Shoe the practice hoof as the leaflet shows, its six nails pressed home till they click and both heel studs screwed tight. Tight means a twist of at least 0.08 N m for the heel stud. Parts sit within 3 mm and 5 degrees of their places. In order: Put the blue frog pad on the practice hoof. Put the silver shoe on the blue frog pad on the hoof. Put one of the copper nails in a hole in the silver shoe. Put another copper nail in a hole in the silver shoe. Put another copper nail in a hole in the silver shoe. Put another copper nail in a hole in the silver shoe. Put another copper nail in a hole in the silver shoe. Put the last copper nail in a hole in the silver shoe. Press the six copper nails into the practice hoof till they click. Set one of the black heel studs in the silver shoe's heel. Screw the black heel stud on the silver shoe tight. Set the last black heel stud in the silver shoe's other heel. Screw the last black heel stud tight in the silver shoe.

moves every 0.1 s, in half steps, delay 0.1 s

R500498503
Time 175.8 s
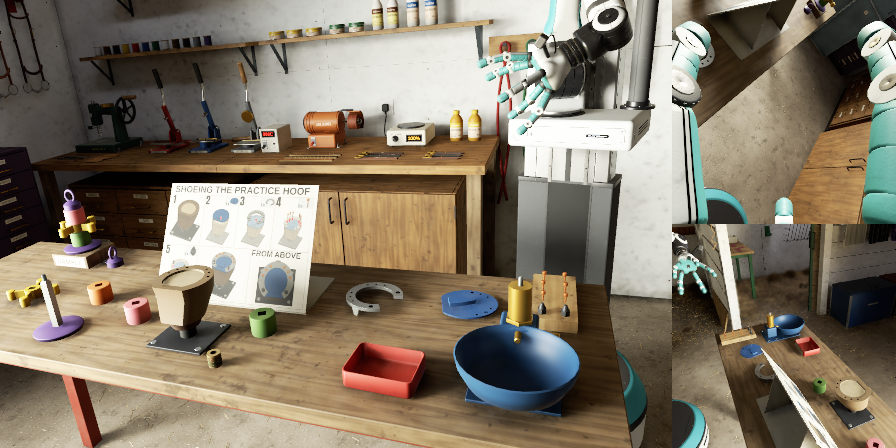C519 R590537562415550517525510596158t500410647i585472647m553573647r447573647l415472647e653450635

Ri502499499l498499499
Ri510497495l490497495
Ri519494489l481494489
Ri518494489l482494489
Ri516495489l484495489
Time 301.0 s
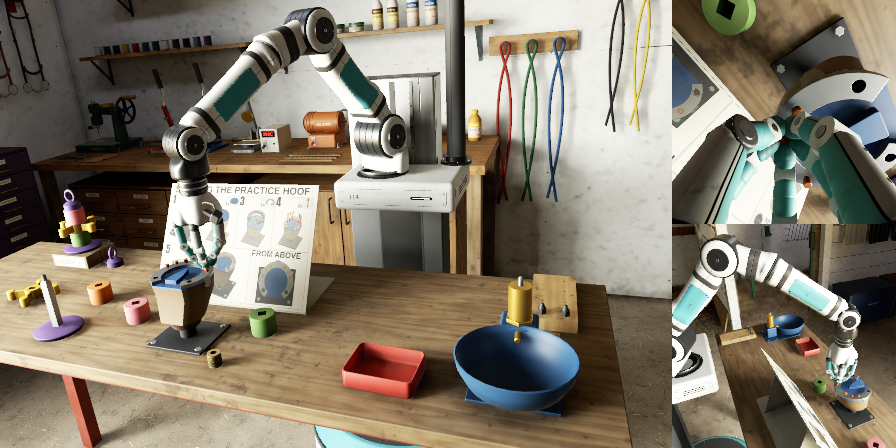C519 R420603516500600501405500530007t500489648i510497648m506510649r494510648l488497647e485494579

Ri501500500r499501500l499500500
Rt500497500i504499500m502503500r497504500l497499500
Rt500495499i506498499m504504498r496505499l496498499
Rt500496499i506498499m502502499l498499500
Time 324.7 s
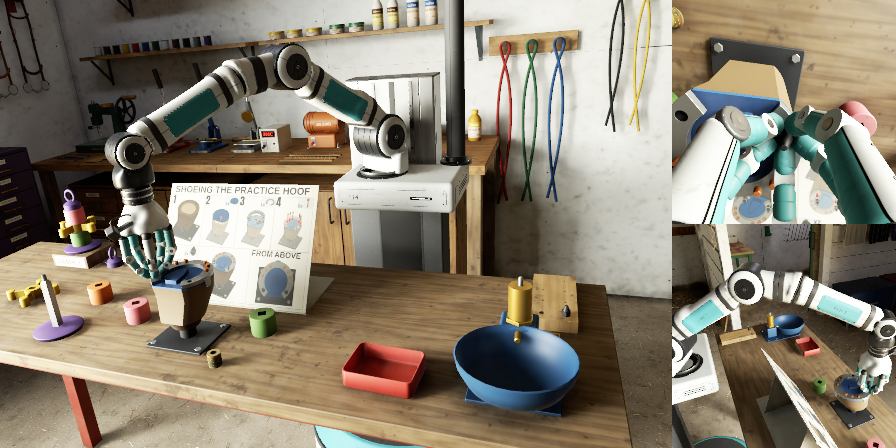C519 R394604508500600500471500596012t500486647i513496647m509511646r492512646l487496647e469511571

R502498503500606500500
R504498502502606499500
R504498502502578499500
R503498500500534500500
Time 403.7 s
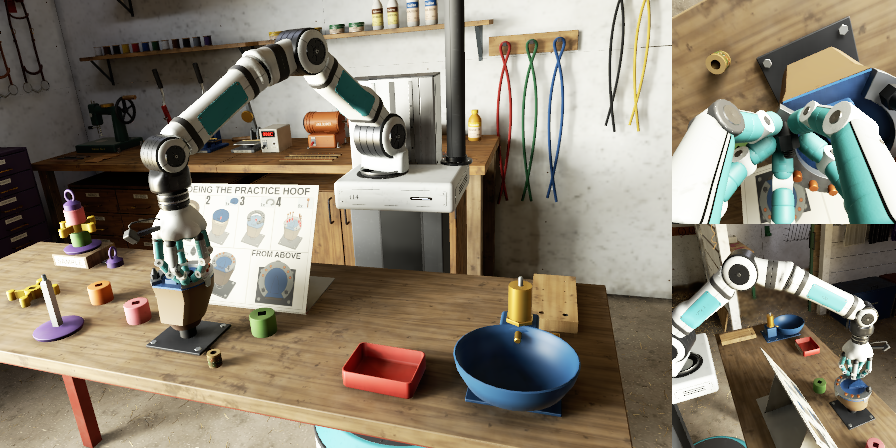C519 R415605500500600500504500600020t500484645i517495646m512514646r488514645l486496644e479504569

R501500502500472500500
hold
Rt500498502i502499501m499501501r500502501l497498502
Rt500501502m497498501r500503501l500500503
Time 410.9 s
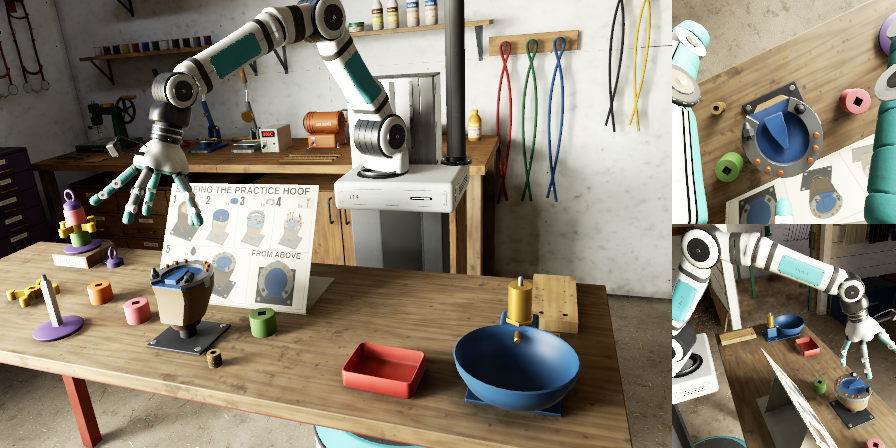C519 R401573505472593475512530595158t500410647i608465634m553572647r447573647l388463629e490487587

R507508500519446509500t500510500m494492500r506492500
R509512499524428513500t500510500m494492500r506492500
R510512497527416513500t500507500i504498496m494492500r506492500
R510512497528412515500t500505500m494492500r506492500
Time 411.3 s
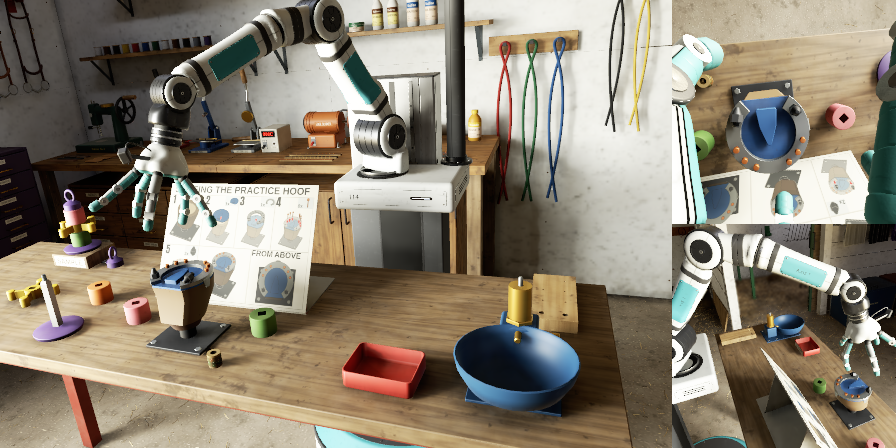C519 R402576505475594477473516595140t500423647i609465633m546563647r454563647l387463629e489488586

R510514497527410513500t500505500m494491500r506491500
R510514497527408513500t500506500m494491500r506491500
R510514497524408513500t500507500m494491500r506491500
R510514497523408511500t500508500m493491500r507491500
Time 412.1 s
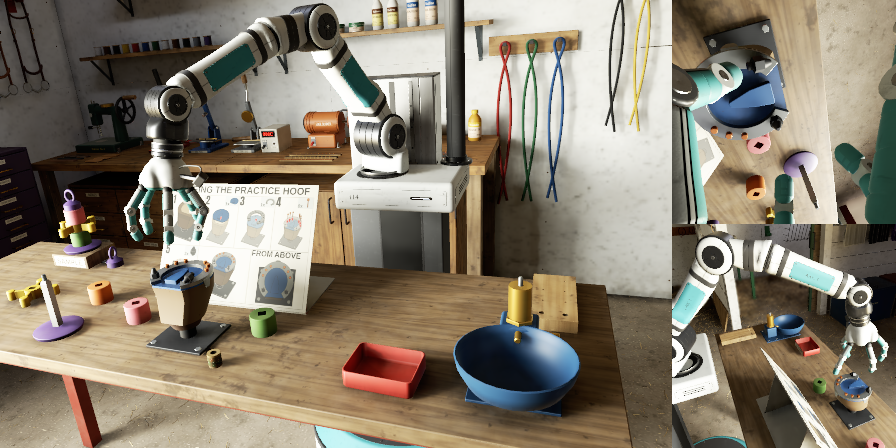C519 R407582503485598485402483489094t500440647i610464632m531542647r469542647l387463629e486492581

R510514497518406504500t500509499m493490491r507490491
R510514497518406504500t500510499m493491488r507491488
R510514497515406504500t500510498m494492490r506491490
R512514496514406502500t500511494m494492494r506492494
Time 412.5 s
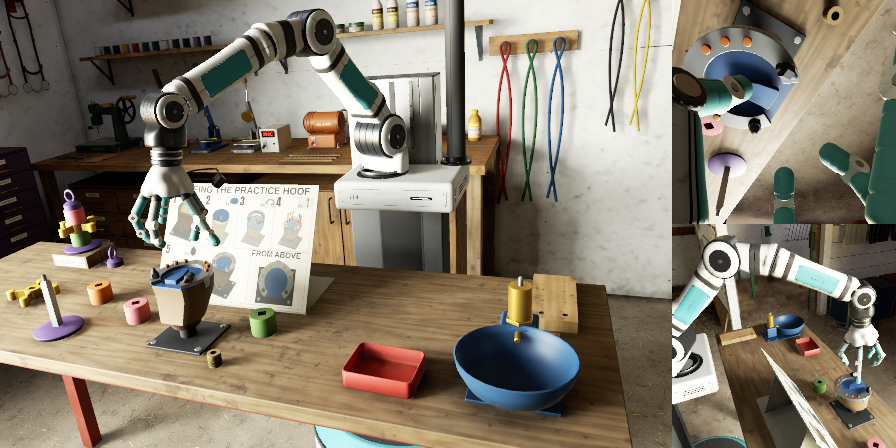C519 R409586502490599490435486426065t500451646i610464632m521529639r479530639l387463629e484495578

R512514496513404501500t500511490m494492497r506491497
R510514497513404501500t500510489m496495499r504495499
R510514497510404500500t500510493m497495500r503495500
R510512497509404499500t500509496
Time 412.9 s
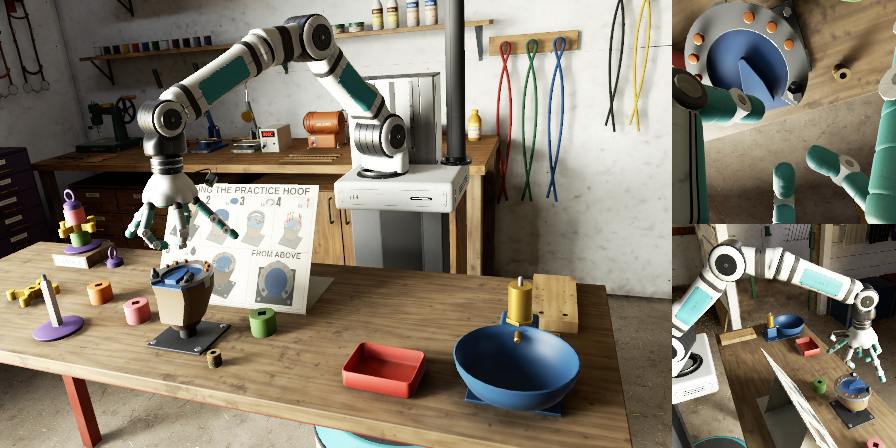C519 R411589501494600495501495400040t500466636i610464632m515521633r485520633l387463629e482497575

R509512496508410497500t500508499m499498500r501498500
R510512497508420497500t500506500
R507508500506438498500t500494501m499499499r501499499l500500501
R506504501503456498500t500502500i504499496m500500499r500500499
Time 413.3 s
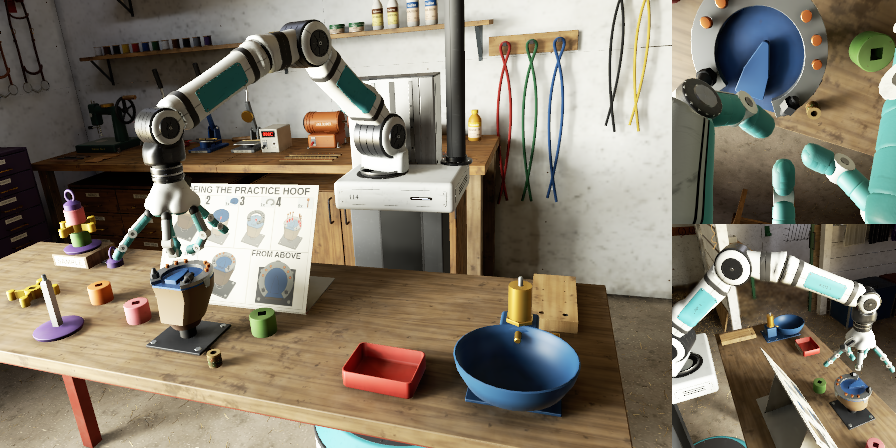C519 R413593500499600498563500422030t500476633i610464632m513518633r487518633l387463629e481500572

R503502500502476499500t500503499
hold
R501498502m500500501r500500501l498500498
Ri503499497l498499498
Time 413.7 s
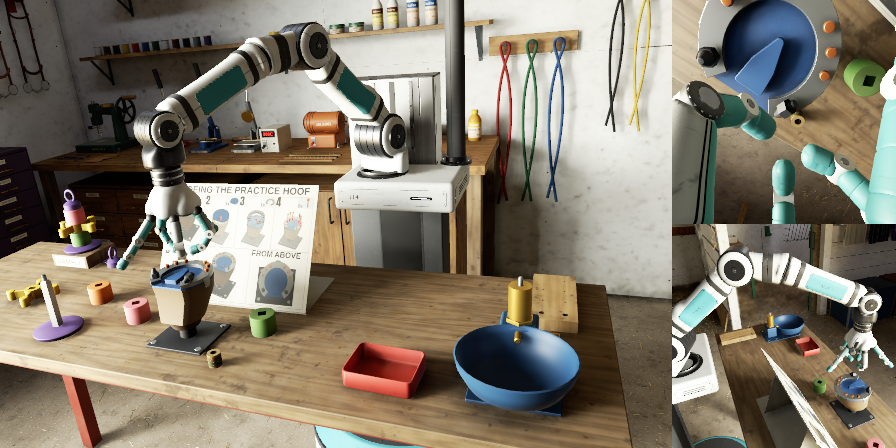C519 R414593500500600500578500438028t500477633i611464631m513518632r487518632l389464631e480501571

Rr500501500
R501512502505496497500
R502532499512490489500l499500499
R503544498517488486500
R502544499518490487500
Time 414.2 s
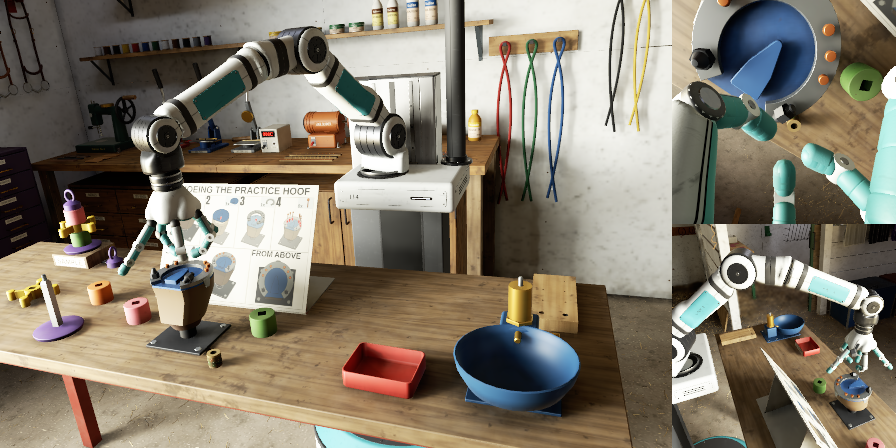C519 R414597500503600505580500440029t500478632i612464630m513518633r487518632l387463629e478505569

R500538500513492491500
R501530502508496494500l498499498
R502522503
R501514502
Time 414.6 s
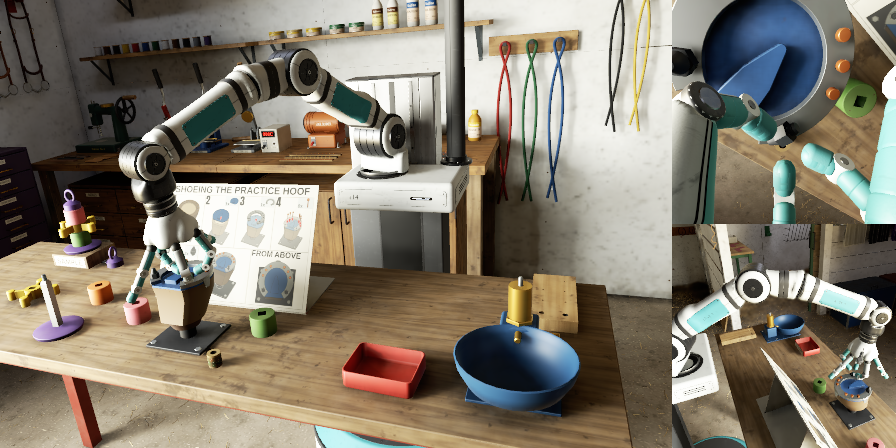C519 R414605499510598515583500445029t500478632i612464630m513518633r487519632l389464631e474515563

R501508502500500500500
R501502502
hold
hold
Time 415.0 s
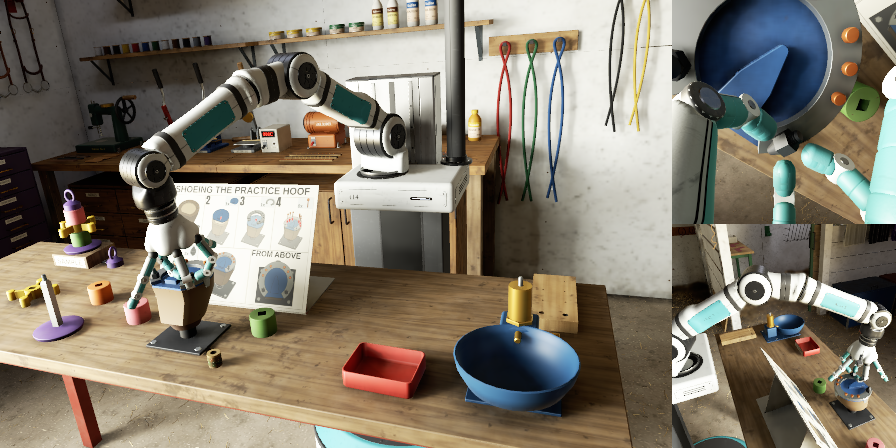C519 R415608499511598516583500445029t500478632i612464630m513518633r487519632l387463629e473516562

Rt500503500i501500499m498497499r501498500
Rt500505500m497496499r502496500
Rm497496500r502496500
Rt500505500m497496500r503496500
Rt500505500m497496500r503496500
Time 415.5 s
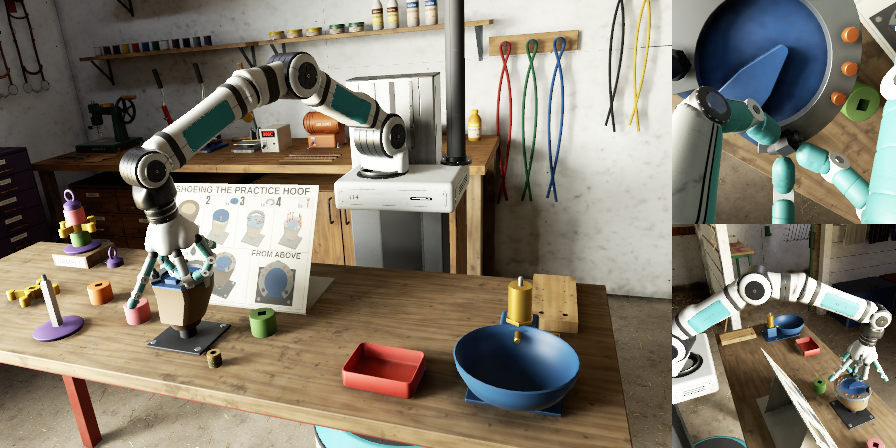C519 R414608499511598516583500445020t500482632i611464631m510514633r489515632l387463629e473516562

Rt500499500m497496500r503496500
Rm500500499r503496500
Rm501501499r503496500
Rr503496500
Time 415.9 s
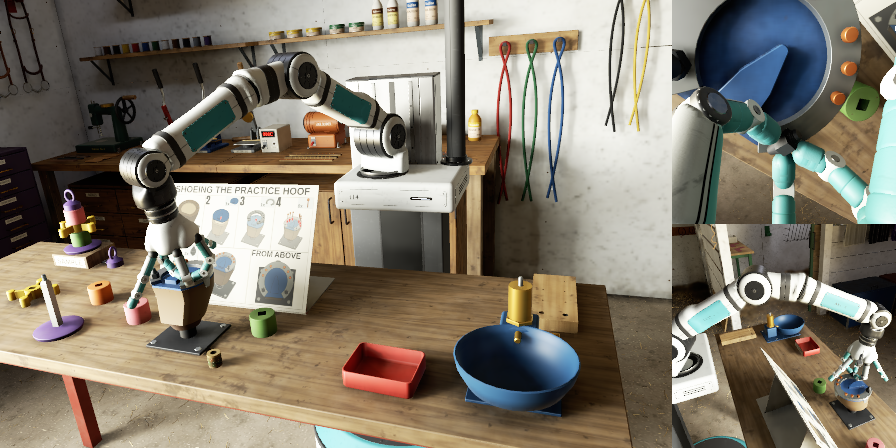C519 R415608499511598516583500445015t500482633i610464631m509512633r492511633l387463629e473516562

Rr502498500
Rt500502498m499498499r501499498l501500501
Rt500503498i499500501m498497499l504501503
Ri497501503r500499498l506502505
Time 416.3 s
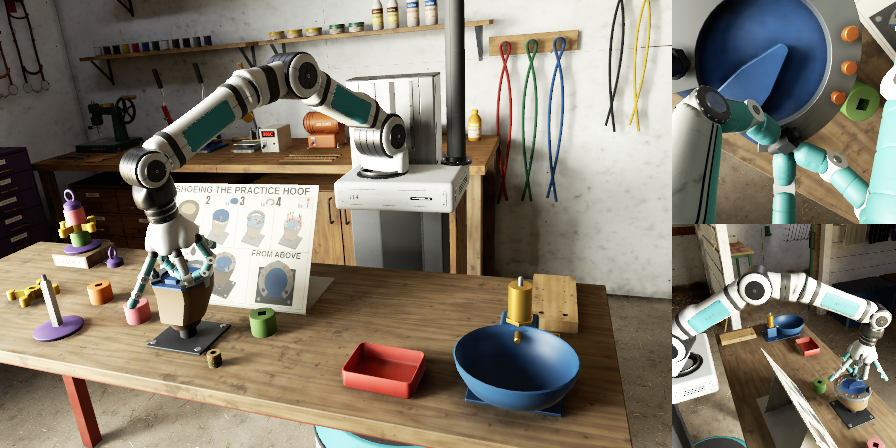C519 R415608499511598516583500445014t500482632i610464631m509513632r494509632l387463629e473516562

Ri496501503r500498499l506502505
Rt500502499i495501504m498498498l506502505
Ri496501503l506502505
Ri494502504l506502505
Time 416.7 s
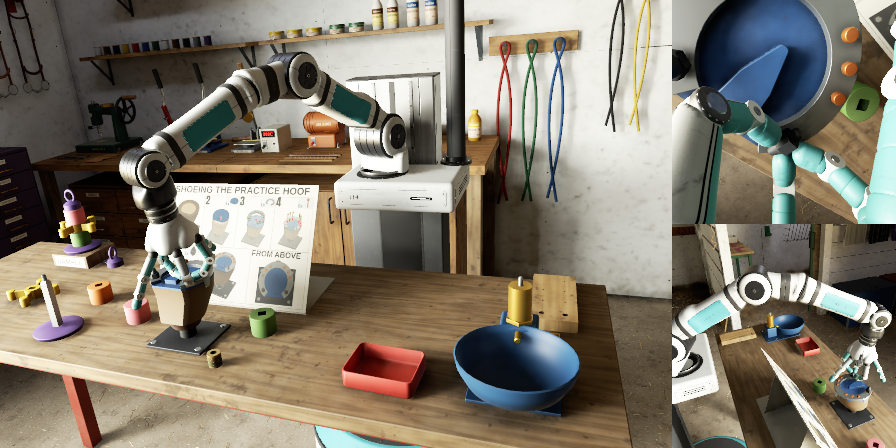C519 R415608499511598516583500445013t500483632i606465635m508512632r493509632l395466636e473516562

Rr501498498l506502504
Ri495502503m499497498l503501502
R501496502i495502503
R501488502i495502503r501498499l502501501
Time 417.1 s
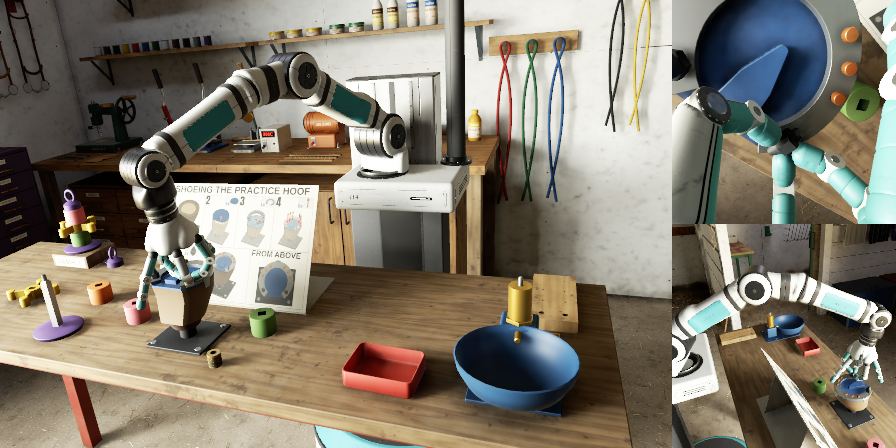C519 R415608499511598516583500445013t500483632i599468640m508512632r493509632l401467640e473516562

R501480502497500502500
R501474502491500504500
R502470503487500507500i498501501l503501501
R502472506489500508500
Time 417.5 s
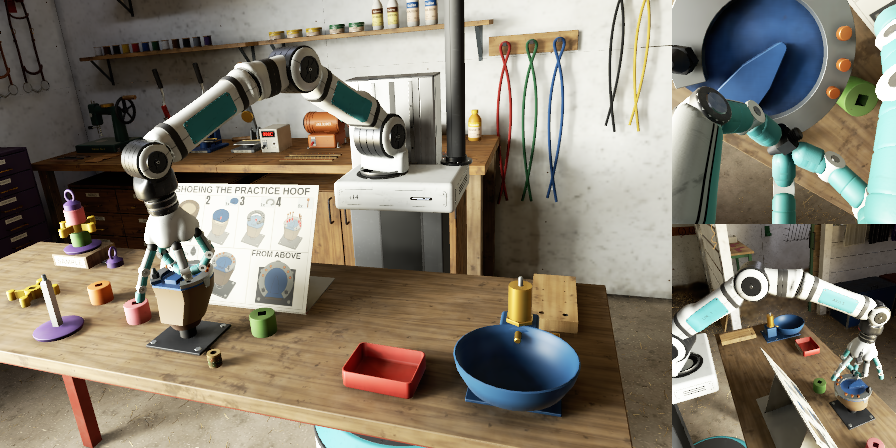C519 R414604499509599511583499445013t500483632i595469642m508512632r493509632l403468641e474513564

R502478503490500507500
R501488502
hold
hold
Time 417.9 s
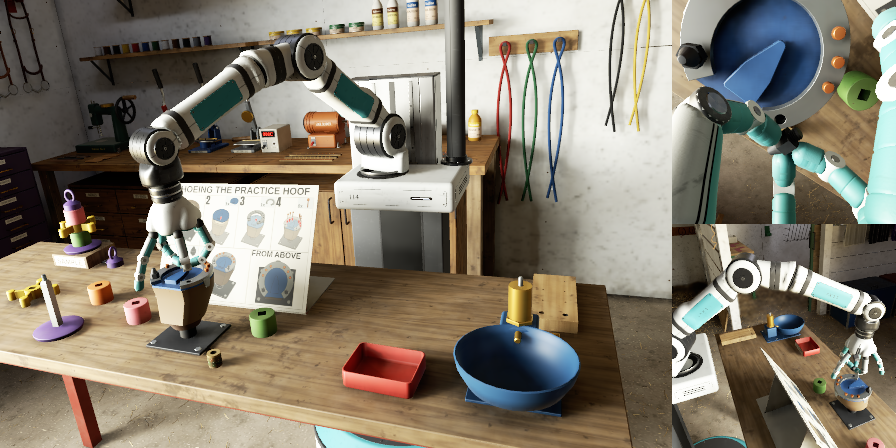C519 R415600499505600506583499445013t500483632i594470643m508512632r493509632l406469642e477507567

hold
R504494502501514509500
R504492502501530519500
R507490503499540526500m498497497l501500501
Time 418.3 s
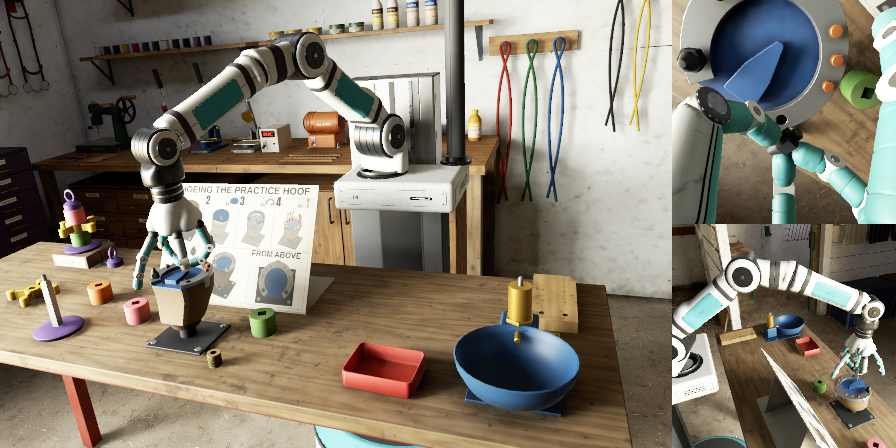C519 R415600499501600506579503439013t500483632i594470643m508512632r493509632l406469642e478506567

R507490503497546527500t500503499i498500501m498496497l502501501
R508488501494548529500i497501502l503501502
R507490500492548530500t500504498i496501502m497496496r501497498l503501502
R507490503492546530500l503501502
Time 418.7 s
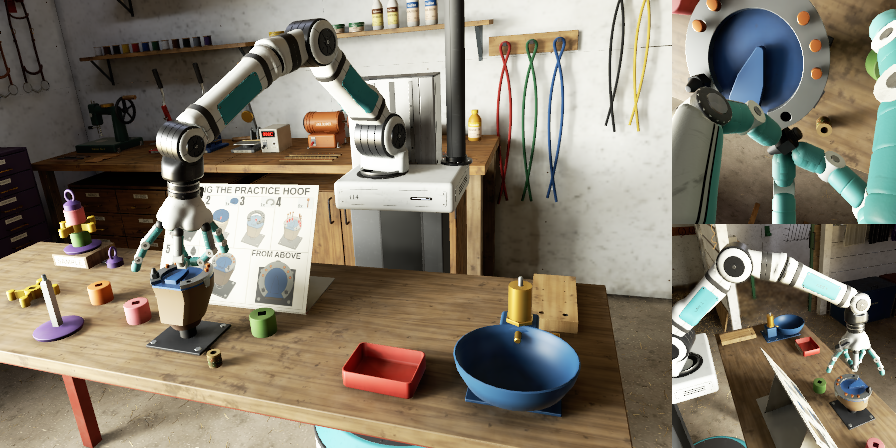C519 R415598499482598506552515416012t500483632i592470644m508512632r493509632l408470643e485500570

R505492504489544530500
R504494502488540531500
R501498502489538533500
R500500500487534534500
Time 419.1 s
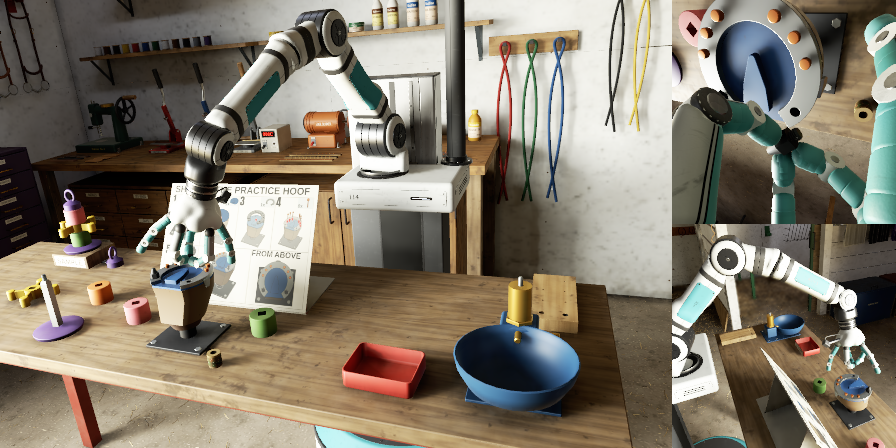C519 R416597500462592508519516403012t500483632i590471645m508512632r493509632l410471645e491495571

R498504501488528535500
R497504502488524535500
R497506502490522537500t500503498i499500500m498496497r501498499l501500500
R495510503491518536500t500503499
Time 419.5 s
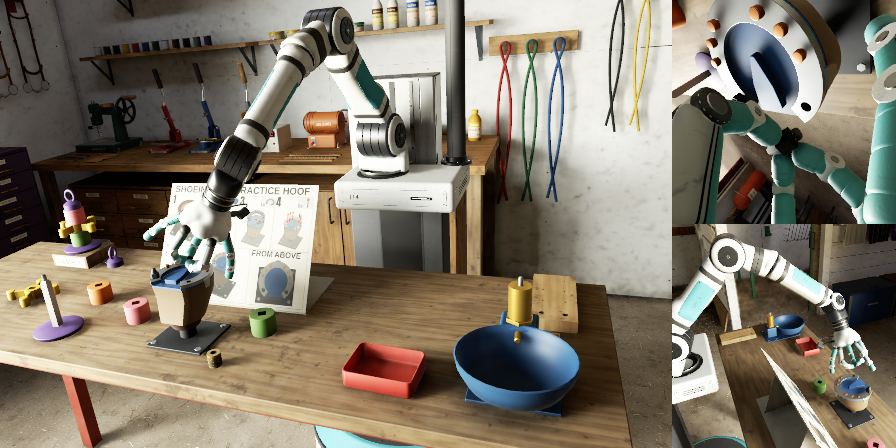C519 R414598499441580510495509401012t500483632i590471645m508512632r493509632l410471645e495495569

R494512502492516537500i501500500l499500499
R492510503491514539500i503499499r501499500l497499499
R492510503490512537500t500503498i503499499l497499499
R494508502491510529500
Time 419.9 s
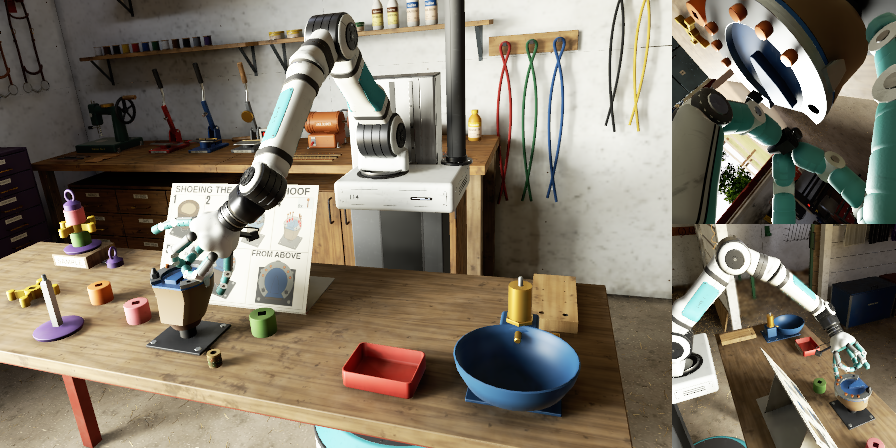C519 R412600500422561513483499402012t500483633i591470644m508512632r493509633l409470644e497498564

R496506501493508522500
R497502502495504513500i501500499r500498499l499500499
hold
hold
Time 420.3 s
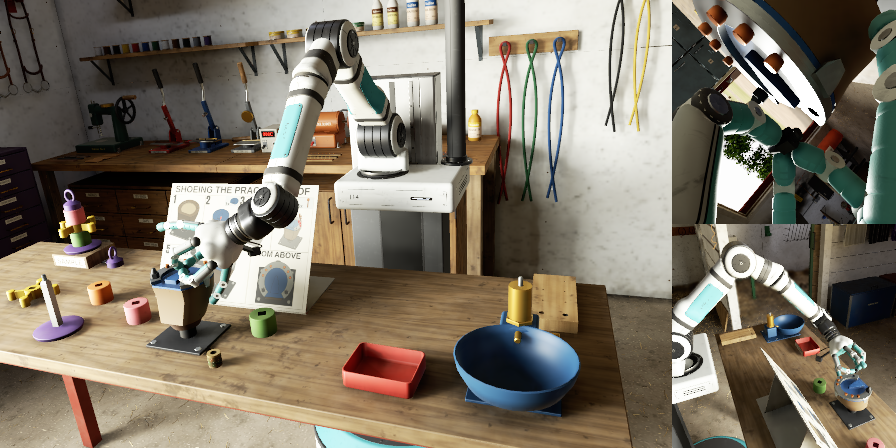C519 R411601499415551515479492403012t500483633i592470644m508512632r493509633l408470644e497502560

hold
hold
hold
R498500504
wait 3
